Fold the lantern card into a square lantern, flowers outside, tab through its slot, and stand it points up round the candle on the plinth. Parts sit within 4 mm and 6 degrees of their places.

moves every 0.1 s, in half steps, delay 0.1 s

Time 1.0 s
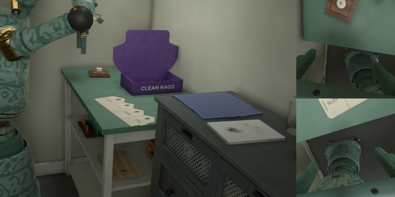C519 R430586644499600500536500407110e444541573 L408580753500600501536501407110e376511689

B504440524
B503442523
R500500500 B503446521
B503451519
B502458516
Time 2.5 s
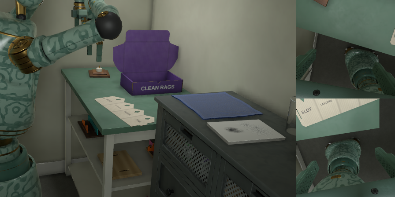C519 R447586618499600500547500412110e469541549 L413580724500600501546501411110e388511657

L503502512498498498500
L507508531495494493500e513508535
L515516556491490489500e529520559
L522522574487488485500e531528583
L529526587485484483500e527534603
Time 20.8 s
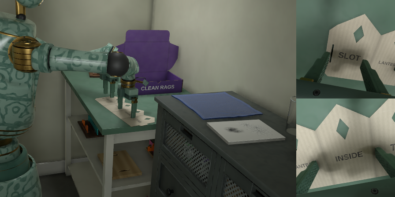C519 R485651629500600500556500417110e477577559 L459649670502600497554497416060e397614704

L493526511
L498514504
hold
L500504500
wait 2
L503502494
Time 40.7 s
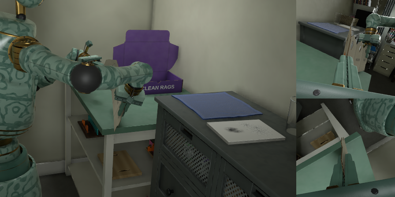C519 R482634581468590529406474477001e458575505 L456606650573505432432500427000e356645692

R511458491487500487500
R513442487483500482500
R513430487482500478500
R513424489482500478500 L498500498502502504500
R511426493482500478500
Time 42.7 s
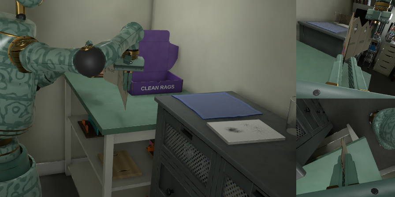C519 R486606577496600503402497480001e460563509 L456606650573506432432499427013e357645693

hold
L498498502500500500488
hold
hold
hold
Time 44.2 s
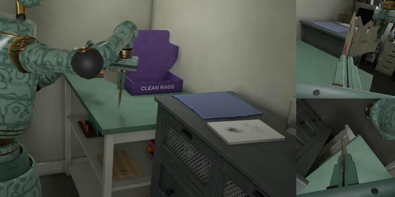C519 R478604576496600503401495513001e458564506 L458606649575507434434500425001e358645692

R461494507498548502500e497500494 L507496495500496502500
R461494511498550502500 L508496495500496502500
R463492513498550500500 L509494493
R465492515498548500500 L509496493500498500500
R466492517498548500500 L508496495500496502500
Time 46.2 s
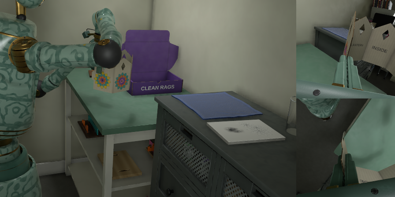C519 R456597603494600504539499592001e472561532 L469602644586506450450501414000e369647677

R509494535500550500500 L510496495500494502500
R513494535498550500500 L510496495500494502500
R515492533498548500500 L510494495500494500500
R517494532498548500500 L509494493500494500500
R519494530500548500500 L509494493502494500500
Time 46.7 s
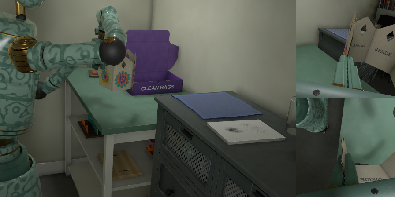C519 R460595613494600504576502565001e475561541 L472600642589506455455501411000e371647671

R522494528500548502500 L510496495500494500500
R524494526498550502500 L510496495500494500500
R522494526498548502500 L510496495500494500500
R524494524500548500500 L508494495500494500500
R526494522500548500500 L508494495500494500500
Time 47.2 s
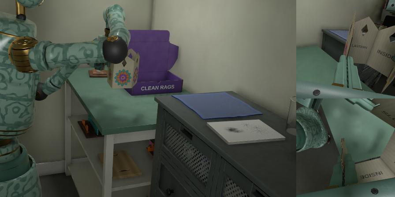C519 R466594620495600505597504524001e476561548 L475599641592507460460502408000e374647666

R528494521500548502500 L509494493500496500500
R526494518498548502500 L510496495500496500500
R527494516498548500500 L510496495500494498500
R525494514500542500500 L507496495500494498500
R521494510500534502500 L504496496500496500500
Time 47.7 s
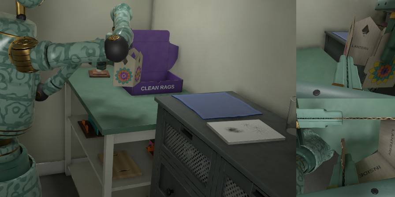C519 R473593625496600504598505480001e476561553 L478598640593507465465502406000e375646662

R515496507500524502500 L504498498
R510496505502516500500 L504498498500498500500
R504496502502508500500
hold
R498498500 L498500500
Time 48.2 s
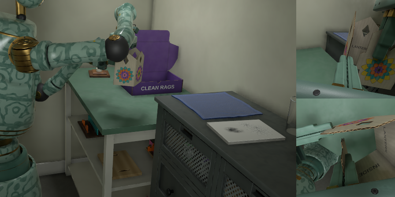C519 R476593626495600505594506467001e476561555 L479598639594507466466502406000e376645660

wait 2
R497496506
R497496514
R498496520
R500496524
R502496522
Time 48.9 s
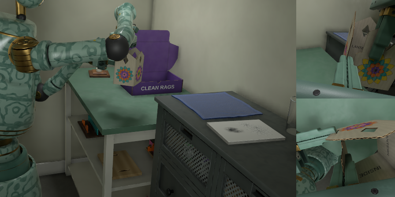C519 R476593630495600504594506467001e476561558 L479598639594507466466502406000e376645660

R503496516
R503496508
R502496504
R498496504
R496496504 L498500500
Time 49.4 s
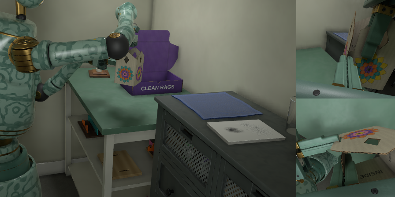C519 R476593633495600505594506467001e476560561 L479598639594507466466502406000e376645660

R494496503
hold
R500496502
R504496504
hold
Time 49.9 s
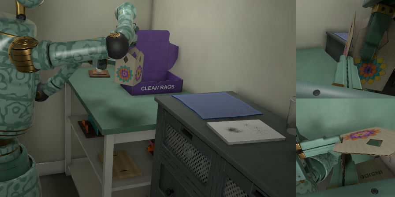C519 R476593634495600504594506467001e476560562 L479597639594507466466502406000e376645660

hold
hold
R502496504502498500500
R503496508502496500500
R503496508
R501496508
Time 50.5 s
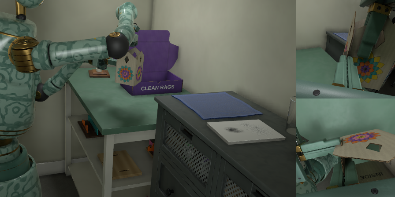C519 R477593635495600505595506469001e475560563 L479597639594507466466502406000e376645660

hold
hold
R500496500
R498496498 L498500498500502500518
hold
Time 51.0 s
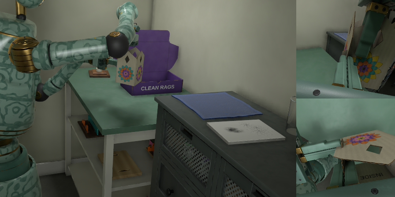C519 R477593636495600505595506469001e475560563 L479598639594507467466502406001e376645660

R498498498 L498498498500500500500
hold
hold
hold
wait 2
L490498503
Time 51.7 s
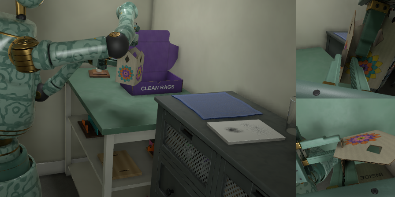C519 R477592635495600505595506469001e475560563 L479598639594507466466502406019e376645660

L477498508
L463498513
L454496516
L461496515
L473496510
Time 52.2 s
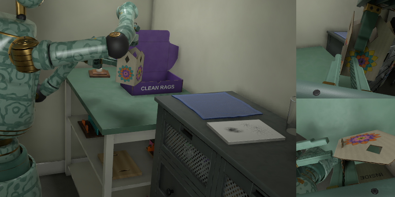C519 R477592635495600505595506469001e475560563 L471597642594507466466502406019e371648662

L488498505
L496498500
hold
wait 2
B500506507
B501516519
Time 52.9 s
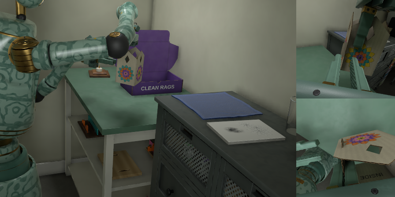C519 R477592635495600505595506469001e475560564 L468597643594507466466502406019e369648664

B502527533
R495502508 B502537546
B502546557
B502553565
B502558571
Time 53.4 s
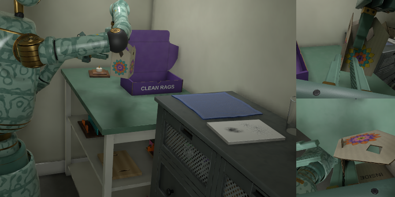C519 R461593672494600505599506485001e469560607 L451597678598507482482502402019e347648685

B501561574
B501562575
B502559572
B502555568
B502549561
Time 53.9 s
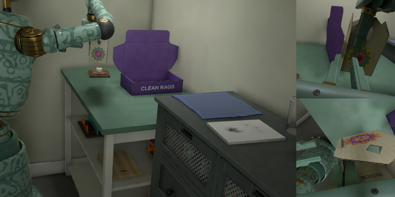C519 R419593729493600503599506512001e446560667 L408597732599507509509502400019e307648710

B501541550
B501532539
B501521526
B501510512
hold
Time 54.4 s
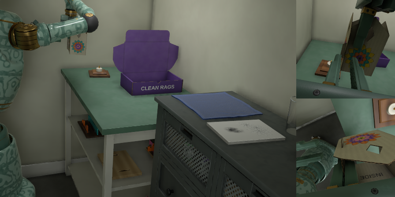C519 R390593754493600501596506527001e429560693 L378597755597507524524502403019e286648717

hold
hold
hold
hold
hold
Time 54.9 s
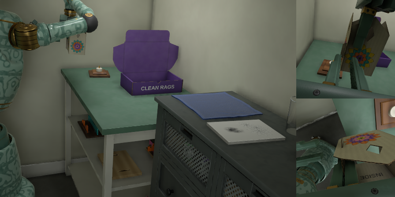C519 R390593754493600502596506527001e430560693 L379597755597507524524502403019e286648717

R507504507
R517512516
R532522527500500498500
R545528540500502496500
R558536551500502496500
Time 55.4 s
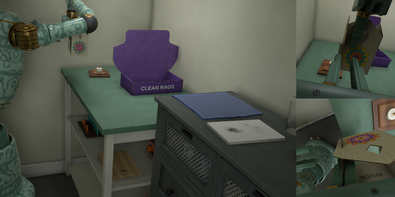C519 R396596758494600502596506527001e428562694 L379597755597507524524502403019e286648717

R567544560500502496500
R571546562501502494500
R569546562501502494500
R561540556501502494500
R552534547
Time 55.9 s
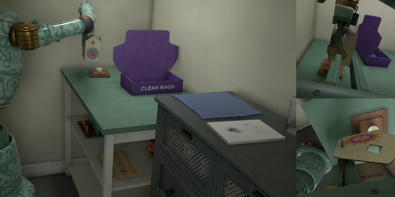C519 R413608775497600501597502525001e420565704 L379597755597507524524502403019e286648717

R537522533
R524514522
R513506511502500496500
hold
hold
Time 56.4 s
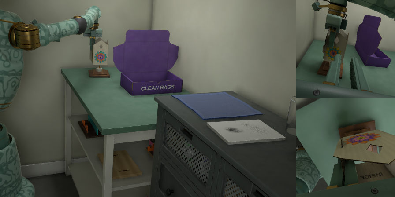C519 R420613782499600502597500524001e413567709 L379597755597507524524502403019e286648717

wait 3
R498498500
hold
hold
R498498500
hold
hold
R498508500
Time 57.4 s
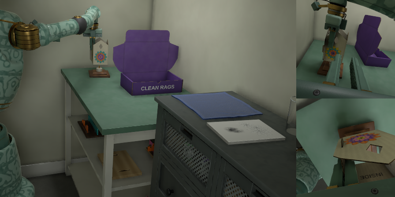C519 R420613782500600502597500524001e413567709 L379597755597507524524502403019e286648717

R498520500
R498538500500502500500
R496548500
R496548500
R498542498
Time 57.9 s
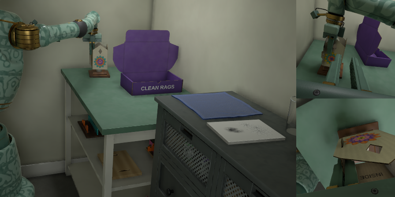C519 R419623782500600502597500524001e414573709 L379597755597507524524502403019e286648717

R500532498
R500522498
R498512500
R500506500
R500502500
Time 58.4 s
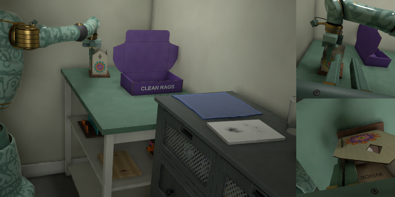C519 R419629782500600502597500523001e414576708 L379597755597507524524502403019e286648717

hold
hold
R500500498500500500519
hold
hold
R498498500
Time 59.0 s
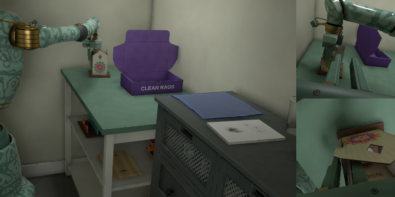C519 R420629782500600502597500523020e415576708 L379597755597507524524502403019e286648717

R498492500
R498482500
R500466498
R500446498
R498430498
R494422495
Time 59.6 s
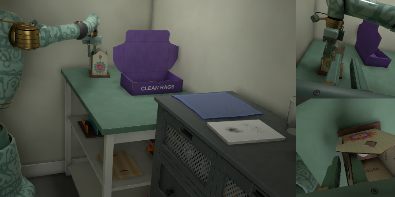C519 R419620782500600502597500524020e414570708 L379597755597507524524502403019e286648717

R489422489
R485430485
R485446483
R487464485
R491480491
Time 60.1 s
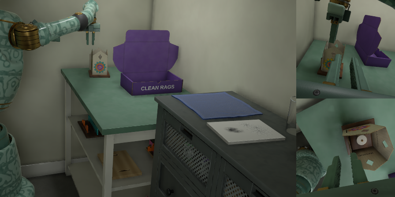C519 R417603779500600503597500524020e416560706 L379597755597507524524502403019e286648717

R494492495
R498498498
hold
hold
hold
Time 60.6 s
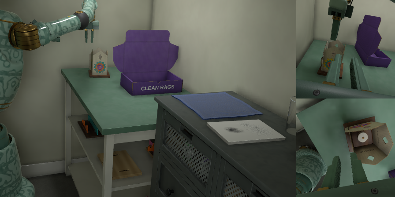C519 R416601778500600502597500524020e416560705 L379597755597507524524502403019e286648717

hold
hold
hold
hold
hold
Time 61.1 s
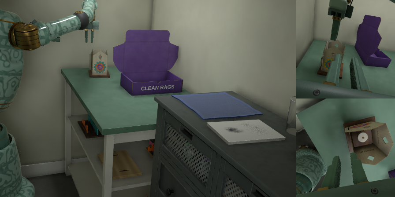C519 R416601778500600502597500524020e416560705 L379597755597507524524502403019e286648717

done
